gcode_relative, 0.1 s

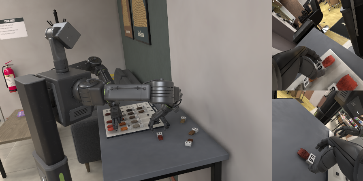R 382 -292 28, 0 0 -100, -78 63 0, 50, tips 12 8 104, 20 70 105, 5 71 105, -9 34 56, -18 33 50. L 257 -73 31, 0 0 -100, 54 84 0, 22, tips 13 -20 104, 20 -55 105, 6 -55 105, -8 -36 47, -18 -35 42. Base. Camera -353 -1023 602, 61 73 -31, 74 -67 -11

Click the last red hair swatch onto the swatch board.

T1 G91 G1 X0.5 Y0.5 Z-5.5 A0.0 B0.0 C0.0 S40.4
T2 G91 G1 X-0.2 Y0.4 Z-1.0 A0.0 B0.0 C0.2 S7.3
